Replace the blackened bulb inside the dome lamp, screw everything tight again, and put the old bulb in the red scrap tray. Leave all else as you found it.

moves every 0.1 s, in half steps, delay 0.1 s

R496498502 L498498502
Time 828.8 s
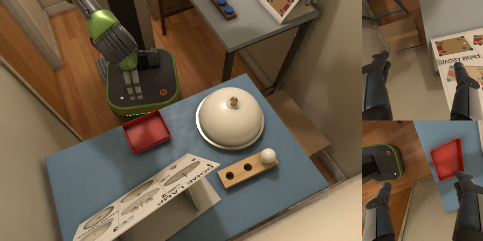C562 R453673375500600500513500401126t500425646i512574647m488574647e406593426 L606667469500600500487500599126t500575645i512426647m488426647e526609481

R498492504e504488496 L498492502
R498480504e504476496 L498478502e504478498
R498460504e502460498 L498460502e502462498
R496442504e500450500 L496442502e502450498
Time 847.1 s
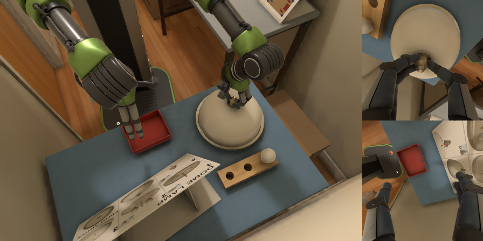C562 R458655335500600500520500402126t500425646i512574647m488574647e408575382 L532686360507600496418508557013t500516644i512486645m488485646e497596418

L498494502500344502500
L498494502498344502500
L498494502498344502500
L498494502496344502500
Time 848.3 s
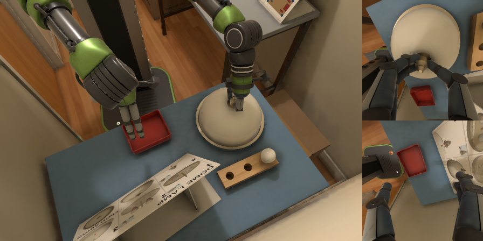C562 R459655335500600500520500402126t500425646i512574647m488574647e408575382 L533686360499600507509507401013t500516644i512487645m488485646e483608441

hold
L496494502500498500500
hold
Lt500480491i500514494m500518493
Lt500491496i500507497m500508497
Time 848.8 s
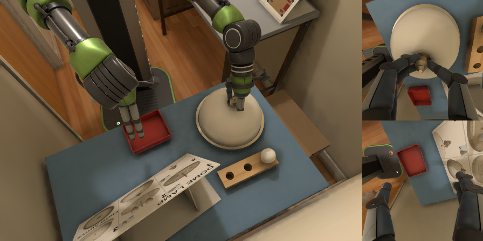C562 R459655335500600500520500402126t500425646i512574647m488574647e408575382 L533686360499600507512507401013t500516644i512487646m488485646e482608442

L494494502500502500500t500501500i500499500m500499500
L494492502500534500500t500502500i500498500m500498500
L494490502500578500500t500502500i500497500m500497500
L494492502500618500500t500503500i500497500m500496500
L494494502500640500500t500506500i500492500m500493500
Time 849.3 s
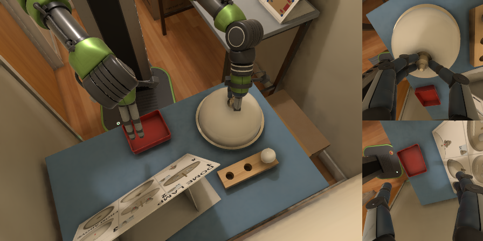C562 R458654335500600500520500402126t500425646i512574647m488574647e408575382 L533685360501600508490508401020t500520644i512483646m488482646e483607441

L494496502498650502500t500508500i500492500
L496494500498652502500t500506501m500495500
L498494500498654502500t500502501
L496496502500654502500i500498501
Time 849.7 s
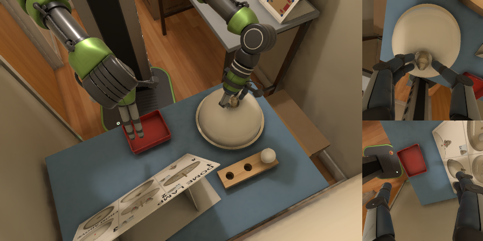C562 R458655335500600500520500402126t500425646i512574647m488574647e408575382 L532685360507600505421508439034t500527645i512476646m488476646e489605435

L496496504500654502500
L496496504502652502500
L496494504502652502500
L498494504504652502500
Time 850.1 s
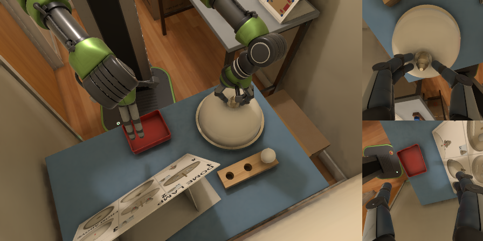C562 R458654335500600500520500402126t500425646i512574647m488574647e408575382 L533685360508600498402508518035t500527645i512474647m488475646e496600425

L498496504504654502500
L498496504504654500500
L498496506502654500500
L498496504502652500500
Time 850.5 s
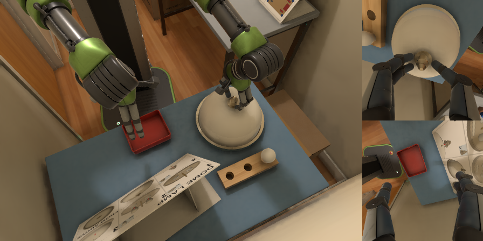C562 R458655335500600500520500402126t500425646i512574647m488574647e408575382 L533685360504600493448508585035t500527645i512474647m488475646e497596418

L500496504502652500500
L500496504502652498500
L500496502502654498500
L500496502502654498500
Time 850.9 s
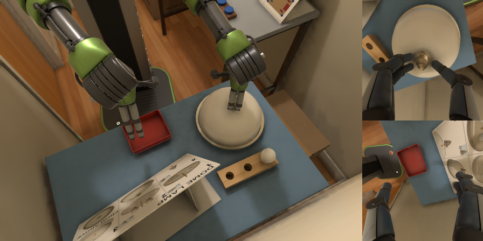C562 R458655335500600500520500402126t500425646i512574647m488574647e408575382 L533685360497600492528508596035t500527645i512474647m488475646e491598419

L498496500500654498500
L498498502500654498500
L498498500500654496500
L498500500498654496500
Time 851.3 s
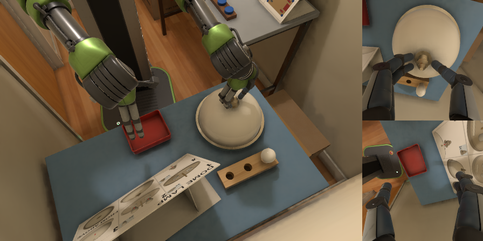C562 R458654335500600500520500402126t500425646i512574647m488574647e408575382 L533685360492600497590508543035t500527645i512474647m488475646e485603428

L498500500498652498500
L498500500498648498500
L500498498496618496500
L502498498496574496500
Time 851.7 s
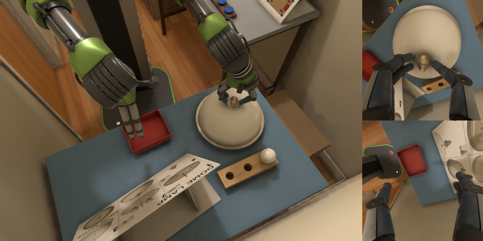C562 R458654335500600500520500402126t500425646i512574647m488574647e408575382 L533685360492600504592509463035t500527645i512474647m488475646e481607438

hold
hold
hold
hold
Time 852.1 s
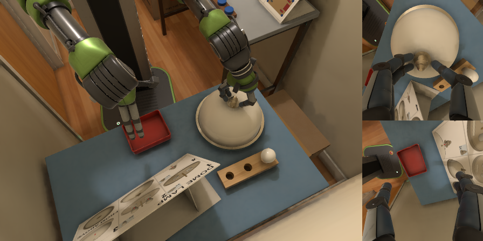C562 R458654335500600500520500402126t500425646i512574647m488574647e408575382 L533685360495600504582507443035t500527645i512474647m488475646e480608441

Li500502499
Lt500491500i500510499m500508500
Lt500489501i500513500m500511501
Lt500489500i500512500m500511500
Lt500499500i500501500m500501500
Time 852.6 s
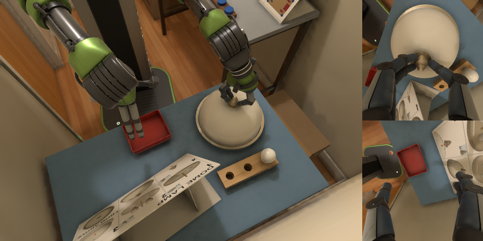C562 R458654335500600500520500402126t500425646i512574647m488574647e408575382 L533685360495600504582507443020t500519646i512483647m488482647e480608441

Lt500491496i500505497m500505497
Lt500481491i500513494m500513494
Lt500474486i500520491m500520491
hold
L496496504500472500500t500476488i500520492
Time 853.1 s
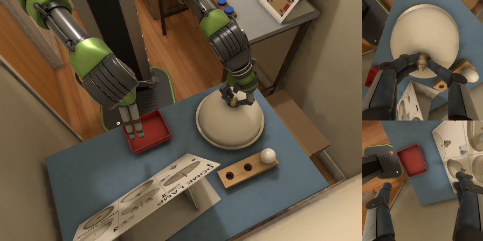C562 R458655335500600500520500402126t500425646i512574647m488574647e408575382 L533685360495600504582507443015t500516644i512485646m488484646e480608441

L496494504500430502500
L496494506500390502500
L496494506500364500500m500518493
L496496506500352498500
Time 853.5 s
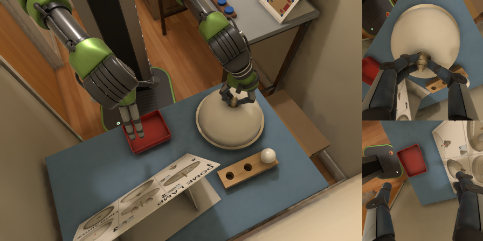C562 R459655335500600500520500402126t500425646i512574647m488574647e408575382 L533685360492600502594508467014t500516644i512485646m488485645e481607439

L496494506502346496500
L496494506502344498500
L496494506502344498500
L496496504502346500500
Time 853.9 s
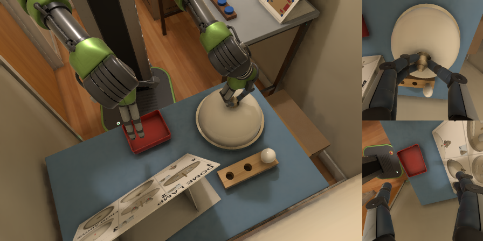C562 R459654335500600500520500402126t500425646i512574647m488574647e408575382 L533685361493600496589508546014t500516644i512485646m488485646e484604430

L496496504502346500500
L494494504502346500500
L494494504502344500500
L494494502502344502500
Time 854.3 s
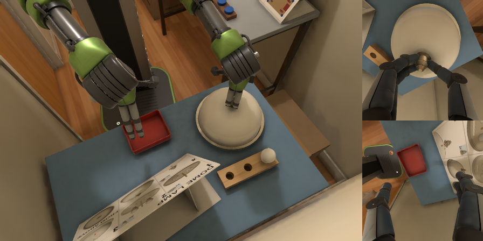C562 R458654335500600500520500402126t500425646i512574647m488574647e408575382 L533685361499600492525508596014t500516644i512485646m488485646e490599421

L494494502502346502500
L496494502502346504500
L496494502500346504500
L496494500500344502500
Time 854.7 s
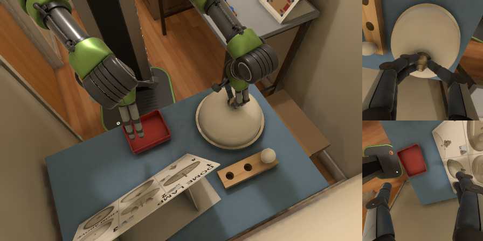C562 R458654335500600500520500402126t500425646i512574647m488574647e408575382 L532685361505600494445508583014t500516644i512485646m488485646e496596418

L496494500500344502500
L496494500500344502500
L498494500498346502500
L498494500498346502500i500520491
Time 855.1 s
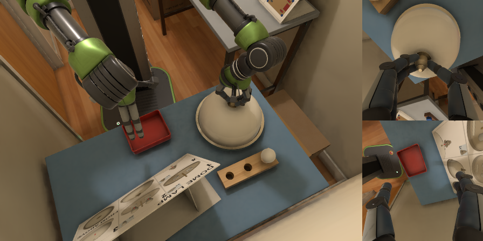C562 R458655335500600500520500402126t500425646i512574647m488574647e408575382 L532685360508600500401508515014t500516644i512485646m488485646e496599424

L498494500498344502500
L500494502498344502500
L500494502498344500500
L500494502498344500500
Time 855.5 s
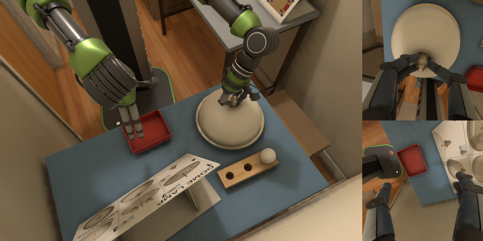C562 R458655335500600500520500402126t500425646i512574647m488574647e408575382 L532685360506600506423508437013t500516644i512485646m488485646e490604433

L500494502496344498500
L498494502496370498500
L498494502494416498500
hold
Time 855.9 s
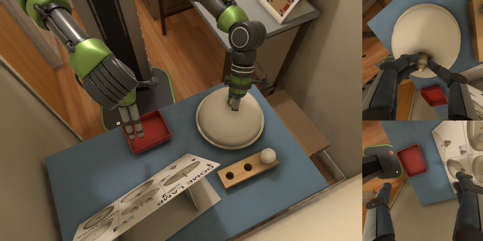C562 R458655335500600500520500402126t500425646i512574647m488574647e408575382 L533685360500600509494509401013t500516644i512486646m488486646e483607441

hold
hold
hold
hold
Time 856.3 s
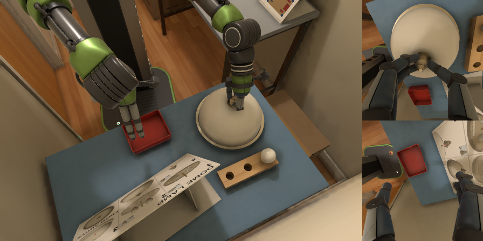C562 R459655335500600500520500402126t500425646i512574647m488574647e408575382 L533685360499600507512507401013t500516644i512486646m488486646e482608442

Lt500488495i500511496m500509497
L496494504500508500500t500501500i500501500m500501500
L496492504502546500500t500502500i500499500m500499500
L494492504502590500500t500502500i500497500m500497500
L496492502500626500500t500502500i500496500m500496500
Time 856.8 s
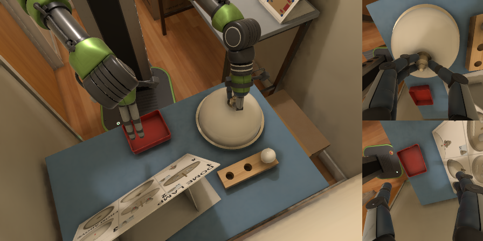C562 R458654335500600500520500402126t500425646i512574647m488574647e408575382 L533685360499600507506507400017t500519645i512485647m488485646e482608442

L496494502498644500500t500505500i500491500m500492500
L496496502498650502500t500507500m500492500
L498496502498652502500
L496496502500654502500t500502501m500496501
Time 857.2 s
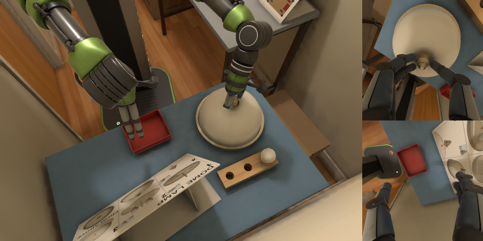C562 R458654335500600500520500402126t500425646i512574647m488574647e408575382 L532684361505600506439508421029t500524645i512477647m488478646e488606437

L496496502500654502500
L496496502502654502500
L496496502502652502500
L496496504502652502500
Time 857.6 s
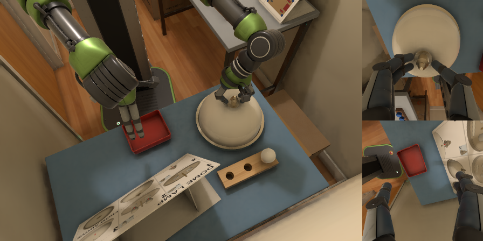C562 R458654335500600500520500402126t500425646i512574647m488574647e408575382 L533685360508600500401508493035t500527646i512475647m488474647e495601427

L496496504502652502500
L498496506502654502500
L498496504502654500500
L500496504502654500500
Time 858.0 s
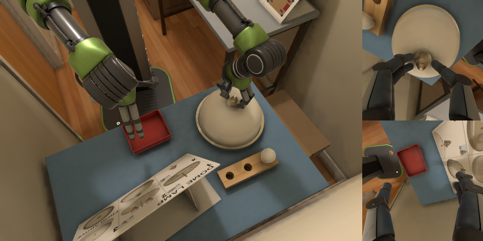C562 R458655335500600500520500402126t500425646i512574647m488574647e408575382 L533685361505600494428508569035t500526646i512475647m488474647e497597419

L498496504502654498500
L500496504502652498500
L500496504502652498500
L500496502502654498500
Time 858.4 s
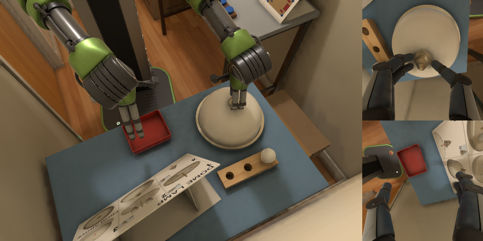C562 R458655335500600500520500402126t500425646i512574647m488574647e408575382 L533685361499600492504508600035t500526646i512475647m488474647e492598419

L500498502502654498500
L498498500502654496500
L498498500500654496500
L498498500500654498500
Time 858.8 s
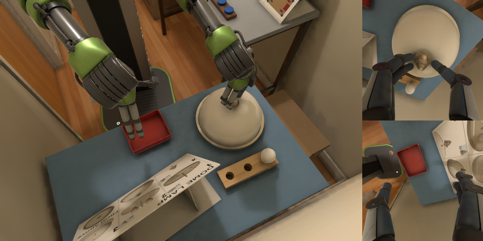C562 R458654335500600500520500402126t500425646i512574647m488574647e408575382 L533684361493600495577508564035t500526646i512475647m488474647e486603427

L498498500498652498500
L498500500498650498500
L498500500496644498500
L500500498496606496500
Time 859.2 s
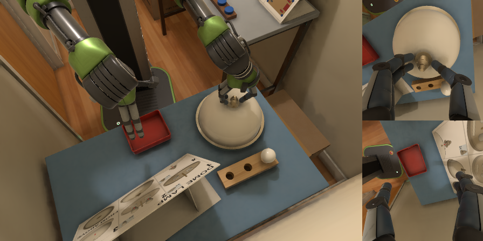C562 R458654335500600500520500402126t500425646i512574647m488574647e408575382 L533685360492600502599509486035t500526646i512475647m488474647e481607437

L502498498496562496500
hold
hold
hold
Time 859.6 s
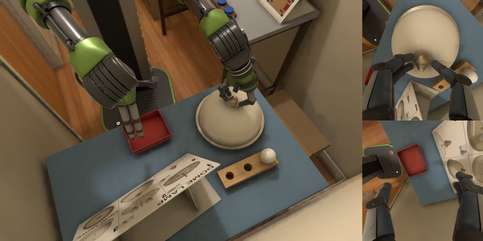C562 R458654335500600500520500402126t500425646i512574647m488574647e408575382 L533685360495600505582507443035t500526646i512475647m488474647e480608441

hold
Lt500496500i500503500m500504500
Lt500488500i500512500m500512500
Lt500487500i500512500m500513500
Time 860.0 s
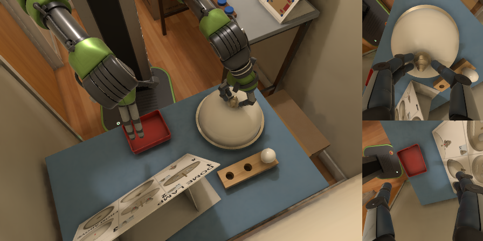C562 R458654335500600500520500402126t500425646i512574647m488574647e408575382 L533685360495600504581507442031t500525646i512476647m488476647e480608441

Lt500494500i500508500m500508500
Lt500493497i500504498m500505498
L496498502t500483491i500510495m500512494
L496498502500496500500t500475486i500517492m500518491
L496496504500460502500t500475486i500517492m500519491
